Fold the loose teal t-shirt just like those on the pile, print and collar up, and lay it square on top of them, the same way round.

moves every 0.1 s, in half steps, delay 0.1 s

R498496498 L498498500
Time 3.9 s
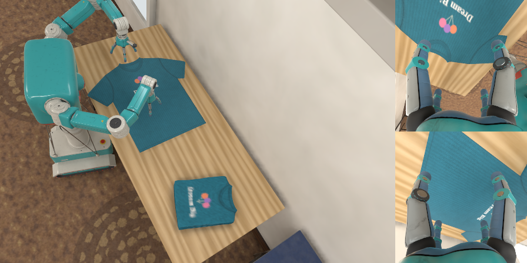C561 R485869483500600500475500597126t500427623i572500623m500572623r428500623e452825420 L441851567499600499526500403126t500573623i573500623m500427623r427500623e397809623

R500494490500508500500
R505488474500522500500
R506484464500532500500 L498496498
R506482462500534500500
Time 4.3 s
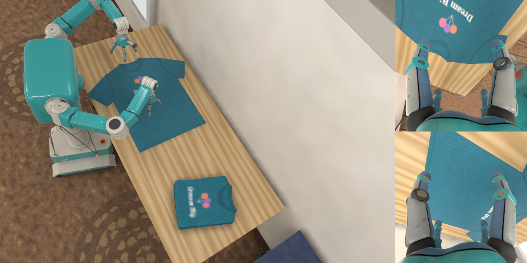C561 R486868479500600499486500599126t500427623i572500623m500572623r428500623e451825418 L441851567499600499525500403126t500573623i573500623m500427623r427500623e397809623

R506482462500534500500
R506484462500534500500
R506484462500532500500
R506484464500532500500
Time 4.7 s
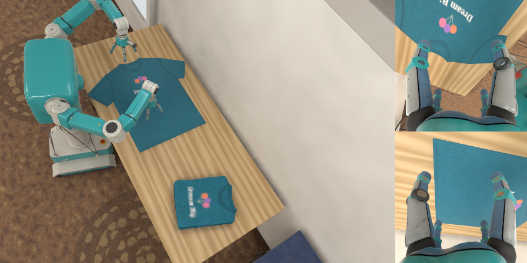C561 R487864471499600500512500599126t500427623i572500623m500572623r428500623e449823412 L441851567499600499526500403126t500573623i573500623m500427623r427500623e397809623

R506482464500534500500
R506482464500534500500
R506482464500532498500
R506484464500532498500
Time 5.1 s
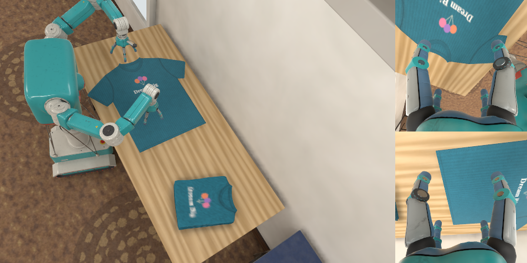C561 R489861463500600500537500593126t500427623i572500623m500572623r428500623e447822407 L441851567499600499526500403126t500573623i573500623m500427623r427500623e397809623

R506484462500532500500
R506484462500532500500e485488481
R508484461500534500500
R508482461500534500500
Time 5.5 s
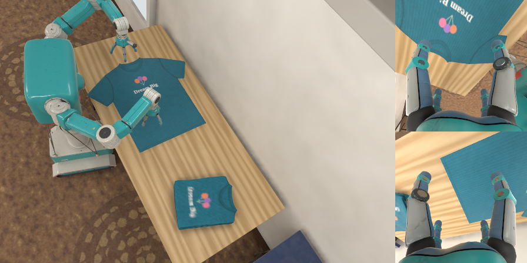C561 R491858455500600500559500581126t500427623i572500623m500572623r428500623e444820403 L441851567499600499525500403126t500573623i573500623m500427623r427500623e397809623

R506482462500532500500
R506482464500532500500
R506484464500534500500
R506484464500534500500
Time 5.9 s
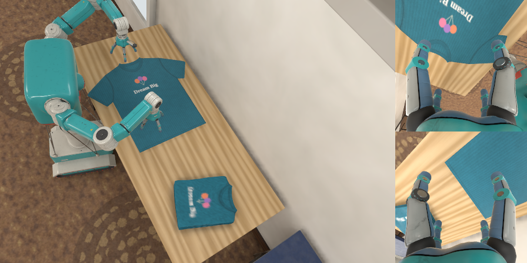C561 R493855447500600500577500563126t500427623i572500623m500572623r428500623e441818400 L441851567499600499525500403126t500573623i573500623m500427623r427500623e397809623

R506482462500532500500
R506482462500532500500
R506484462500532500500
R506484462500534500500
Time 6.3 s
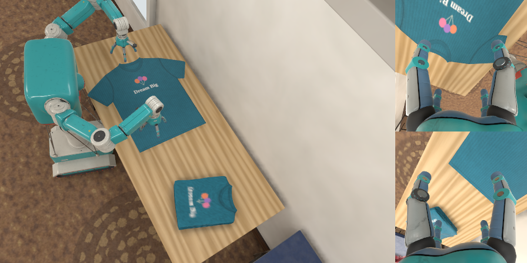C561 R494852438500600500591500542126t500427623i572500623m500572623r428500623e439818397 L441851567499600499526500403126t500573623i573500623m500427623r427500623e397809623

R506484464500534498500
R506484464500532498500
R506482462500532500500
R506484462500532500500e493488495
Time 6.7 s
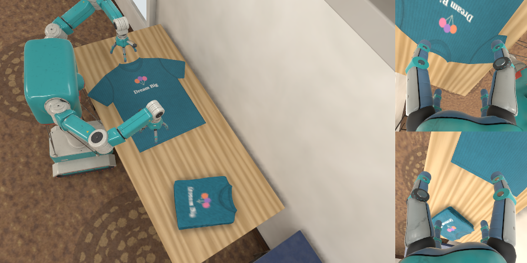C561 R496849430500600500598500517126t500427623i572500623m500572623r428500623e437817395 L441851567499600499526500403126t500573623i573500623m500427623r427500623e397809623

R508484461500534500500
R506482464500534500500
R502486473500524500500
R501492487
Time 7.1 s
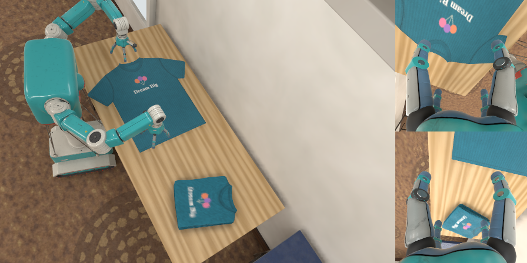C561 R498846422500600500600500492126t500427623i572500623m500572623r428500623e436815394 L441851567499600499526500403126t500573623i573500623m500427623r427500623e397809623

R500496498
hold
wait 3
R496494501
hold
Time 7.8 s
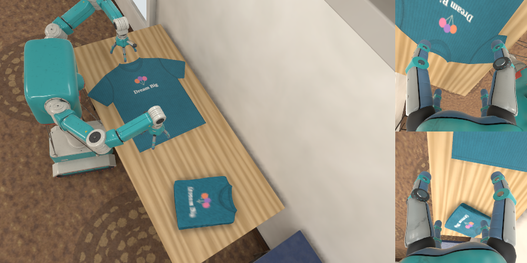C561 R498846421500600500600500491126t500427623i572500623m500572623r428500623e435815393 L441851567499600499526500403126t500573623i573500623m500427623r427500623e397809623

hold
hold
B500500502
B500500511
B500500528
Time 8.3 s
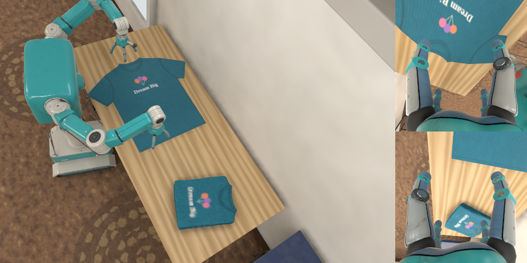C561 R498845422500600500600500491126t500427623i572500623m500572623r428500623e435815393 L441851567499600499526500403126t500573623i573500623m500427623r427500623e397809623

R498496502 B500501545
L497498503 B500502555
R501498504 B500504560
B500506558
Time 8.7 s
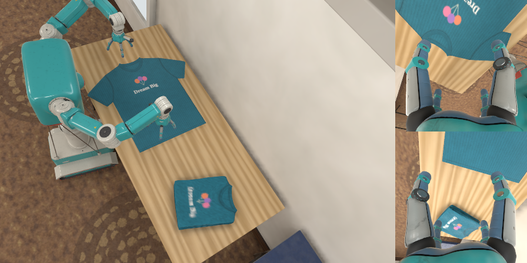C561 R507845439500600501600500502126t500427623i572500623m500572623r428500623e448815403 L433851576499600499537500407126t500573623i573500623m500427623r427500623e383809627

B500508548
R500498498 B500510534
B500512517
R499498494
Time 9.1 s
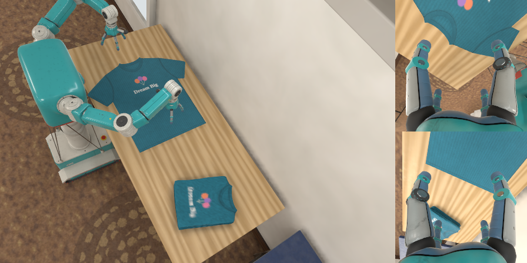C561 R516845462500600500598500517126t500427623i572500623m500572623r428500623e463815418 L422851587500600499550499414126t500573623i573500623m500427623r427500623e365809629

R496496493 L499496496
hold
hold
B500500500
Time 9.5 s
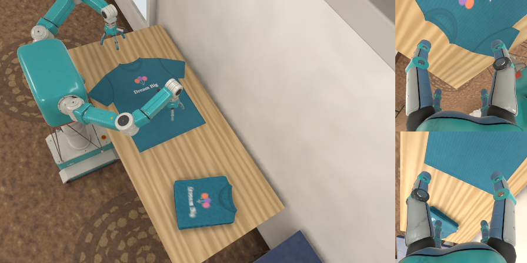C561 R517845463500600500598500518126t500427623i572500623m500572623r428500623e464815419 L422851587500600499551500414126t500573623i573500623m500427623r427500623e365809629

Li502500499r498500499
R498496498 Li509500496r491500496
Li514500492r486500492
Li515500491r485500491
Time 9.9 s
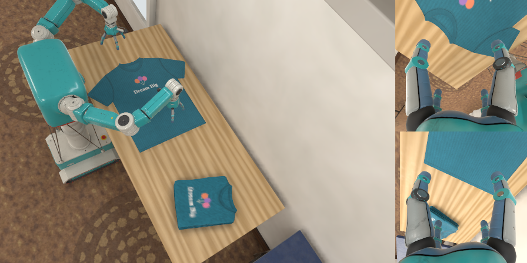C561 R517845463500600500598500518126t500427623i572500623m500572623r428500623e464815419 L422851587500600499551500414126t500573623i575500622m500427623r425500622e365809629

Li513500491r487500491
Li512500491r488500491
Li508500494r492500494
hold
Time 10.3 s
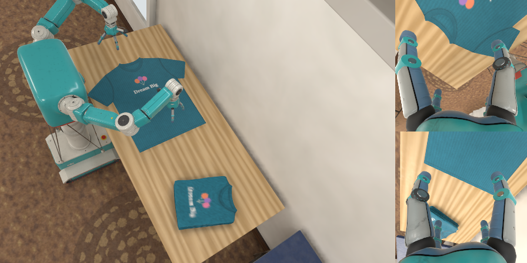C561 R517845463500600500598500518126t500427623i572500623m500572623r428500623e464815419 L422851587500600499551500414126t500573623i592500612m500427623r408500612e365809629

hold
Ri503500499r497500499
Ri510500495r490500495
Ri517500491r483500491
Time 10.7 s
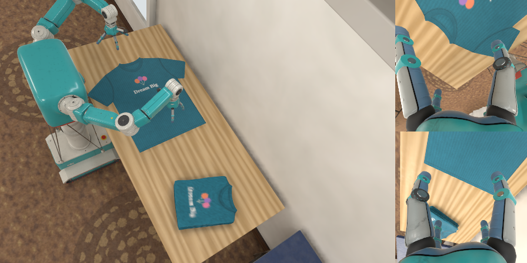C561 R517845463500600500598500518126t500427623i573500623m500572623r427500623e464815419 L422851587500600499551500414126t500573623i597500608m500427623r403500608e365809629

Ri514500492r486500492
Ri511500493r489500493
Ri507500494r493500494
Ri506500495r494500495
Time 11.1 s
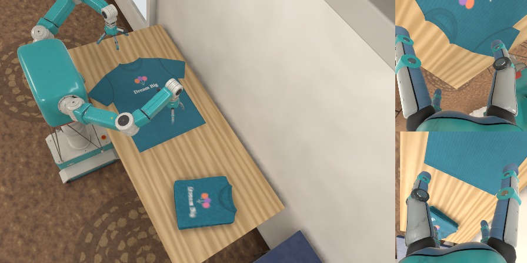C561 R517845463500600500598500518126t500427623i589500615m500572623r411500615e464815419 L422851587500600499551500414126t500573623i597500608m500427623r403500608e365809629

hold
Rt500501500i505500496m500499500r495500496 Lt500499500m500501500
R495504497t500504501i504500497m500495502r496500497 L498502498500504500500t500496501i499500501m500506502r501500501
R493514495500498500500t500501500i503500497m500499500r497500497 L497512497500512500500t500499500i499500500m500501500r501500500
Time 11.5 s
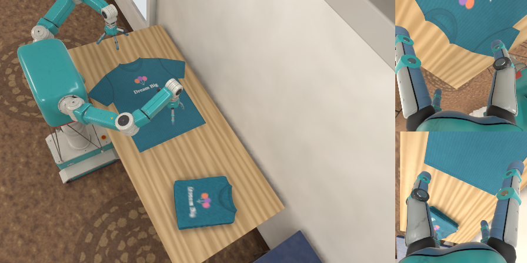C561 R517845463500600500598500518126t500428623i593500612m500572623r407500612e464815419 L422851587500600499551500414126t500572623i597500608m500428623r403500608e365809629

R492520493500496500500t500505501m500493502 L497518495500518500500t500495501m500507502
R490524492500494500500t500499499m500502499 L497522497500520500500t500500499i501500499m500499499r499500499
R488526492t500503501m500496501 L497524497500520500500t500496501i501500499m500505502r499500499
R488528492500496500500t500516503i501500499m500477503r499500499 L497526495500522500500t500484503i499500501m500524503r501500501
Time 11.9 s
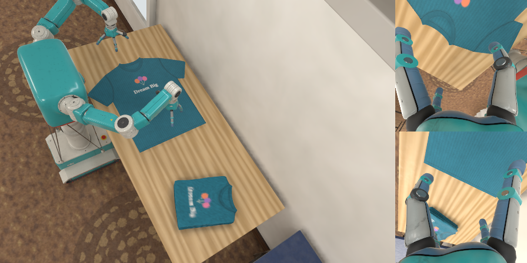C561 R515850461500600500598500521123t500432624i593500611m500568625r407500611e463816416 L422855586499600499540500409122t500568624i595500609m500433624r405500609e365811630

R488532490500494500500t500504500i503500497m500498499r497500497 L495528495500526498500t500497500i500500501m500502499r500500501
R488534490500494500500t500500498m500502497 L495530495500528498500t500500498m500497497
R485536489500494500500t500496497m500506496 L497534495500528500500t500504497m500493496
R483540489500492500500t500500499m500502499 L497536495500530500500t500499500m500502500
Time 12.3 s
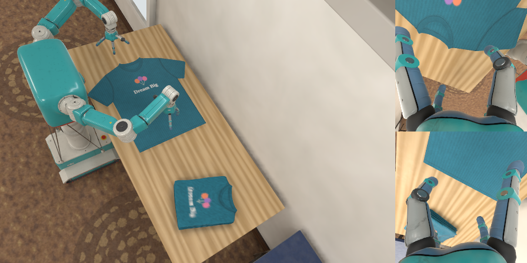C561 R513857460500600500597500525110t500437624i592500612m500561625r408500612e462819411 L421862586500600499522499403109t500562624i596500609m500440625r404500609e366816631

R485540489502492500500t500514501i502500498m500480501r498500498 L496536493500530500500t500484501i496500503m500524501r504500503
R485542487502494500500t500506500i504500497m500496500r496500497 L494538493500532500500t500495500i501500500m500503500r499500500
R483544487500494500500m500498499 L494540493500534500500t500498499i501500499m500500498r499500499
R483544487500492500500t500498499m500502499 L495540495500534500500t500502499i502500499m500500498r498500499
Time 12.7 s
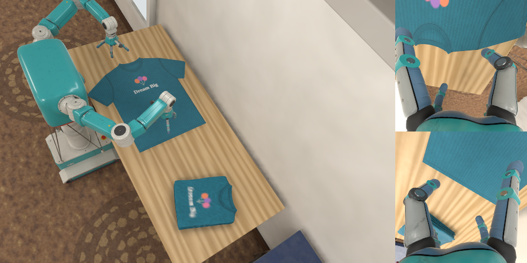C561 R510867457500600501595500530093t500445624i592500612m500552625r408500612e459821406 L421871584499600499499499400089t500553624i594500610m500451625r406500610e367821632

R483544487500492500500t500500499m500499499 L497540495500534498500t500504499i501500499m500497499r499500499
R483546487500492500500t500503500m500496500 L496540493500534498500t500496500m500502500
R483546487500492500500t500506500m500496500 L494542493502534500500m500503500
R483544487500492500500m500495500 L497542495502534500500t500485500i498500502m500520499r502500502
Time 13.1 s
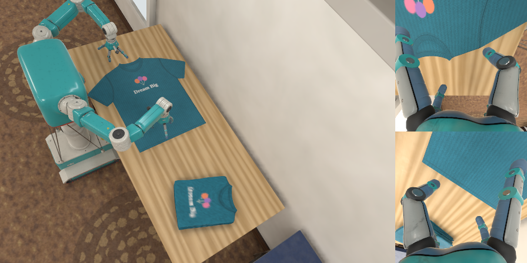C561 R506878455500600500593500536096t500444623i595500610m500554623r405500610e457824402 L420880583500600499473499404097t500557623i596500609m500446623r404500609e368827633

R483544489500492500500m500496500 L497538495500534500500t500496500i501500500m500503500r499500500
R483544489500492500500t500503500m500496500e492500490 L494538493500534500500t500499500m500502500e502518502
R485542489500494500500t500502500m500495500 L494538493500532500500t500502500m500498500
R485538489500494500500t500504500 L497536495500530498500t500498500m500502500
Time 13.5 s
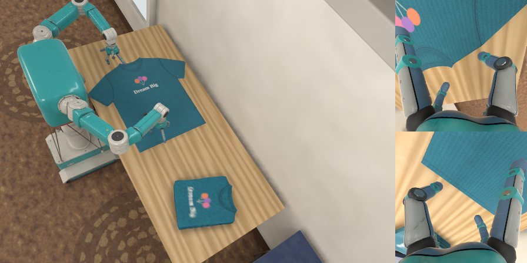C561 R503889452500600500591500541086t500450623i595500610m500549623r405500610e455825399 L419890582499600500448500414080t500548624i596500608m500455624r404500608e369832633

R485540489500494500500m500495500 L497536495500530498500m500503500
R486536491500494500500t500504500m500495500 L497532495500528500500t500496500i501500499m500505500r499500499
R488534490500494500500m500495500 L497530495500526500500t500496500
R488532490500494500500t500504500m500495500 L497530497500526500500t500496500m500505500
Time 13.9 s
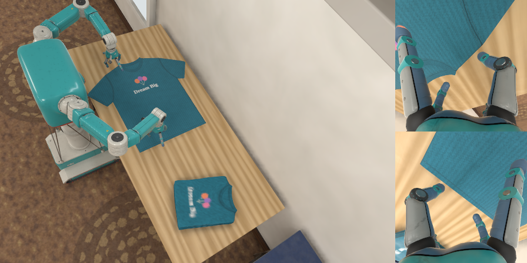C561 R500897450500600500589500545076t500454623i595500610m500544623r405500610e454826397 L419898581500600500430500428076t500546624i595500610m500457623r405500610e370837633

R488528492500494500500t500505500m500496500 L497526497500524500500t500495500
R488528492500494500500t500505500m500496500 L497524497500520500500t500495500m500504500
R490524492t500505500 L497522497500518498500t500495500
R492520493500498500500t500505499m500492498 L497518497500516498500t500493499i501500499m500510498r499500499
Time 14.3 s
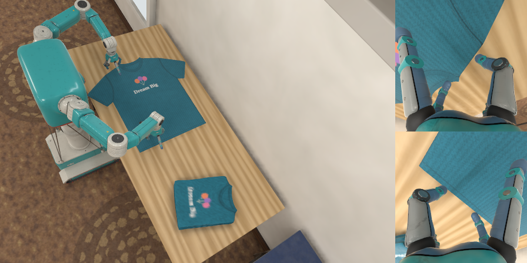C561 R497905449500600500587500550066t500459623i595500610m500539623r405500610e454828396 L419905580500600500418500442066t500541624i595500610m500462624r405500610e370841633

R493512495500498500500t500512497i499500501m500482495r501500501 L497510497500510500500t500498500i502500498m500501500r498500498
Rt500501500i502500498m500501500r498500498
Rt500498501 Lt500501500
Rm500509502 L498498500
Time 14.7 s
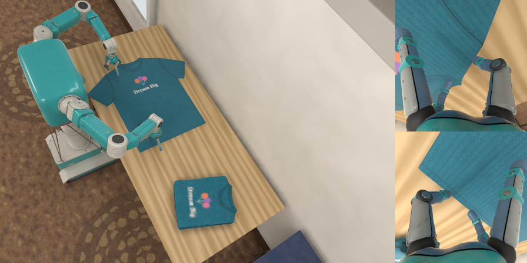C561 R496908448500600500586500551046t500468622i594500610m500528621r406500610e453829396 L418908580500600500414500449058t500536623i595500610m500466623r405500610e371842632

hold
hold
L498496498
L498494498
hold
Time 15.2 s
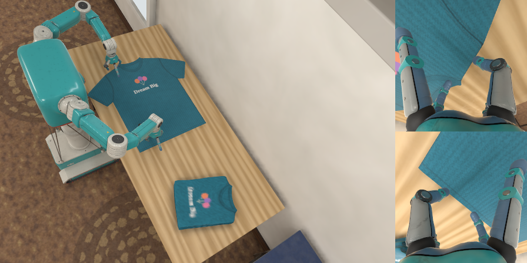C561 R496908448500600500586500551059t500463623i595500610m500536623r405500610e453829396 L418908580500600500414500449059t500537623i595500610m500464623r405500610e370842633

hold
R500510498 L500510500
R500522498 L500522500
R497532497 L502532500
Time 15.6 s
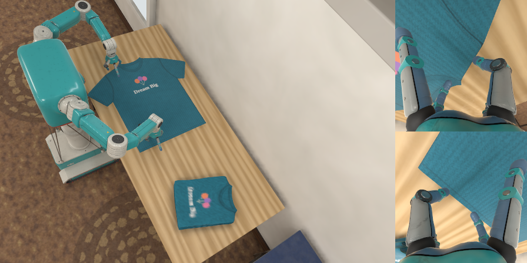C561 R496909448500600500586500551059t500463623i595500610m500536623r405500610e454829396 L418909580500600500414500449059t500537623i595500610m500464623r405500610e370843632

R497534497 L502534502
R497532497 L500532502
R498526498 L502524500
R498514498 L500514498
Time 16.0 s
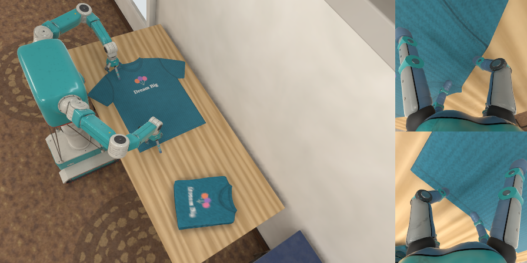C561 R496917447500600500586500551059t500463623i595500610m500536623r405500610e455832397 L419916581500600500414500449059t500537623i595500610m500464623r405500610e371847632

hold
L498498500
hold
L500498500
R498502500 L500502500
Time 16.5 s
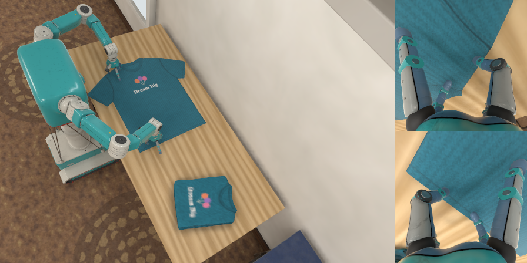C561 R496919447500600500586500551059t500463623i595500610m500536623r405500610e455833397 L419919580500600500414500449059t500537623i595500610m500464623r405500610e371849632

R498508498 L500508498
R500510498 L498510498
R500508498 L498510498
R498508498 L500510500
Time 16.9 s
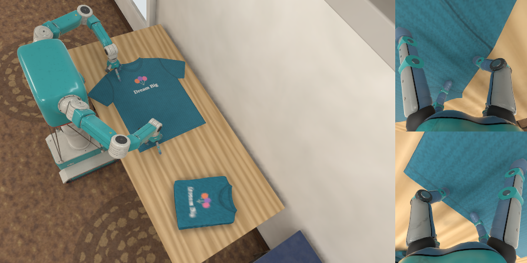C561 R496921447500600500586500551059t500463623i595500610m500536623r405500610e456834397 L419921580500600500414500449059t500537623i595500610m500464623r405500610e371850631

R498508500 L500508500
L500504500
Lm500499500
Lm500498500
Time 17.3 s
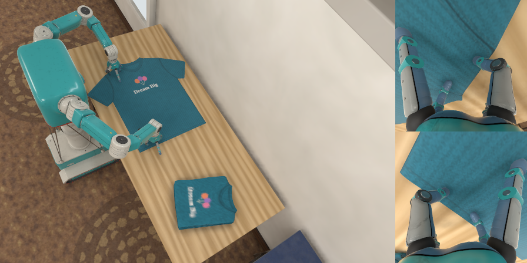C561 R496922447500600500586500551059t500463623i595500610m500536623r405500610e456835398 L419922581500600500414500449059t500537623i595500610m500465623r405500610e371851631

Rm500501501 L498502498
hold
R498502498
R498504500
R498506500
Rm500502501 L500502500m500498500
Rt500504499i501500499m500494499r499500499 Lt500495499i501500499m500506499r499500499
Rt500514496i499500500m500480494r501500500 Lt500485496i499500501m500520494r501500501
Rt500523492i497500503m500468487r503500503 Lt500477492i497500503m500533487r503500503
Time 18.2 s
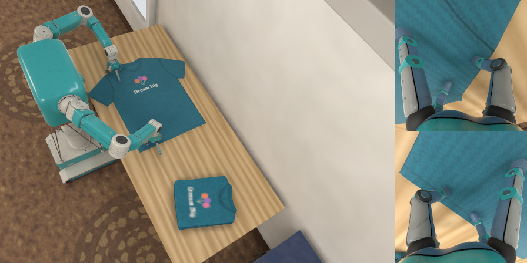C561 R496922447500600500586500551059t500463623i595500610m500536623r405500610e456835398 L419922580500600500414500449059t500536623i595500610m500464622r405500610e371851631

Rt500522492i495500504m500470487r505500504 Lt500479492i494500504m500530487r505500504
Rt500511498i495500504m500486496r505500504 Lt500490497i493500505m500513496r507500505
Rt500501503i495500504m500500504r505500504 Lt500499502m500499504
Rt500497504i497500502m500506506r503500502 Lt500504504m500493507r502500502
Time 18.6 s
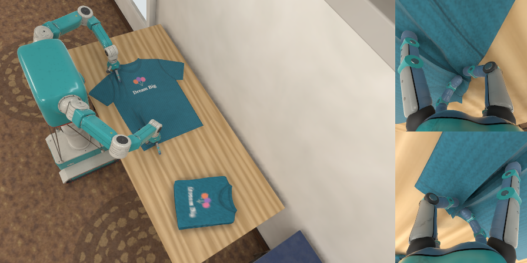C561 R496923447500600500586500551007t500486616i589500614m500507612r411500614e456835398 L419923581500600500414500449005t500513615i589500615m500495612r410500614e371851631

Rt500491504i503500498m500512506r497500498 Lt500509504i503500498m500487507r497500498
Rt500487503i508500494m500519506r495500496 Lt500513504i508500494m500480507r492500494
Rt500477505i509500493m500505503r491500493 Lt500524505i509500493m500495503r492500494
Rt500477505i504500496m500479490r496500496 Lt500522504i503500498m500520490r496500497
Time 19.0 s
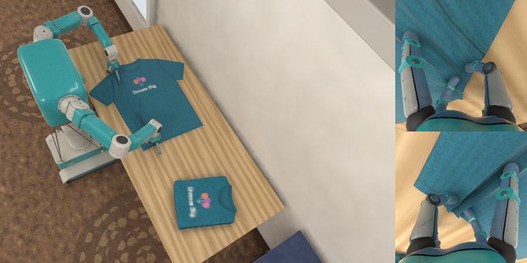C561 R496923447500600500586500551024t500480620i590500614m500517620r411500615e456835398 L419923580500600500414500449025t500521620i590500614m500483620r410500614e371851631

Rt500498501i499500501m500462473r501500500 Lt500501500i498500502m500537473r502500501
Rt500515494i495500504m500461465r505500504 Lt500483494i494500505m500538466r505500504
Rt500525487i495500504m500469477r505500504 Lt500475488i494500505m500528477r505500504
Rt500494503i504500496m500524524r495500496 Lt500504502i504500497m500457523r495500496
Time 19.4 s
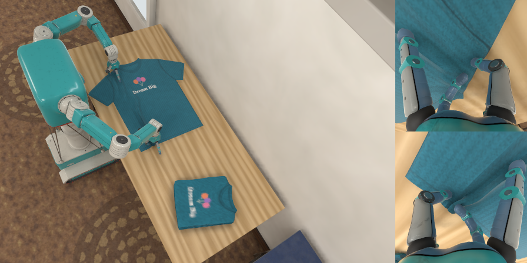C561 R496922447499600499586501551002t500473621i592500612m500488600r409500613e456835398 L419923580500600500414500449002t500528622i592500612m500512600r408500612e371851631

Rt500486506i506500495m500549529 Li506500494
Rm500552527 Lm500453524
Rt500490503m500535508 Lt500507502i503500497m500474506
Rt500491502m500521503 Lt500506501i503500497m500484502
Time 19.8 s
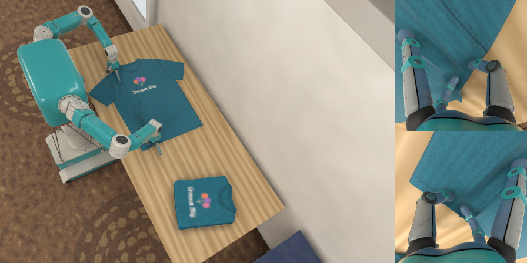C561 R496923447500600500586500551026t500474621i596500609m500513620r405500610e456835398 L419922580500600500414500449033t500527622i593500612m500480621r405500609e371851631

R500498500t500490502m500519503 L500498500
Rm500519503 Lt500505500i506500495m500491501
Rt500494500m500518503 Lt500504500
Rt500497500m500516503 Li503500497m500495501
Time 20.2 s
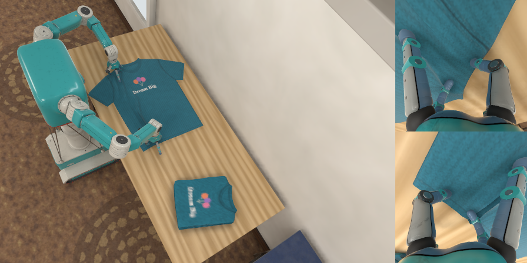C561 R496922447500600500586500551047t500467623i596500608m500527621r404500609e456835398 L419922580500600500414500449051t500531622i593500612m500467622r404500609e371851631

Rt500499500 Lt500501500i502500498
Rt500502500 Lt500499501m500498502
Rt500503500m500509502 Li503500497
Rm500507503 Lm500499501
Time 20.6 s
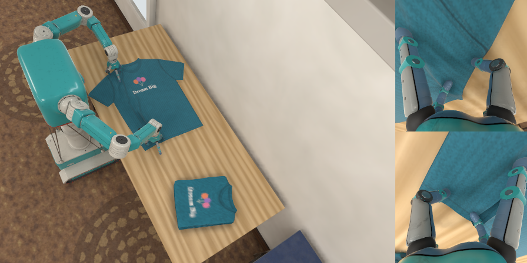C561 R496922447500600500586500551056t500466623i596500608m500536622r404500609e456835398 L419922580500600500414500449054t500533623i594500610m500466623r404500609e371851631

Rt500502501 Lt500499500m500499501
Rm500505503 Lm500500501
Rm500504502
hold
Rm500503502 Lm500501500
R500506498t500495500m500508501 Lt500505500m500495499
R499510496m500509501
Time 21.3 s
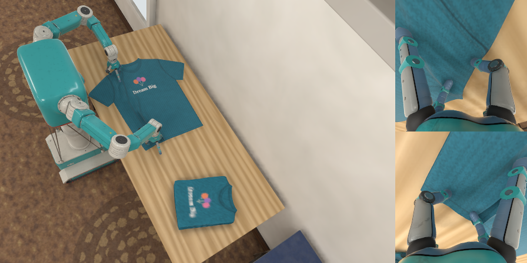C561 R496922447501600500586499551053t500468624i596500608m500535624r404500609e456834398 L419922581501600500414501449052t500532623i595500610m500467624r404500609e371851631

R497512495 Lm500494499
R492512490m500510501 Lm500495500
R485512487t500498500
R476512483 Lt500502501m500496501
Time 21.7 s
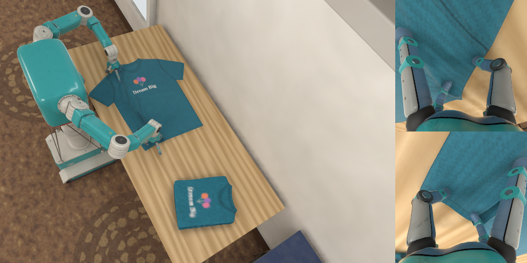C561 R496922447501600501586498551059t500465623i596500608m500538623r404500609e455834397 L419922581500600500414500449059t500536623i595500610m500463622r404500609e371851631

R469510478t500497500
R464510475t500501500m500499500
R464510475t500512497i498500502m500477496r502500502
R464510475t500525491i496500503m500456486r505500504 Lt500502500m500497501
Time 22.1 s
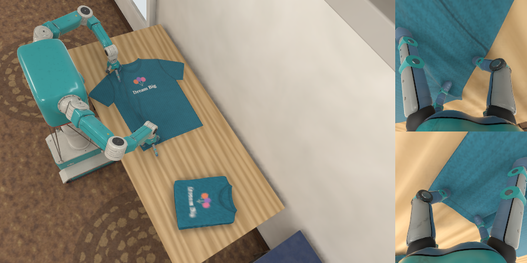C561 R490922443502600501586498551067t500467622i596500608m500548623r404500609e452832394 L419922581500600500414500449060t500536623i595500610m500463623r404500609e371851631

R464510477t500532482i494500505m500445471
R471506482t500523488i495500504m500462480r505500504 Lt500503500
R479496488t500509499i495500504m500489498r505500504 L500498500
R488486492t500501504i495500504m500501506r506500504 L500492500m500497501
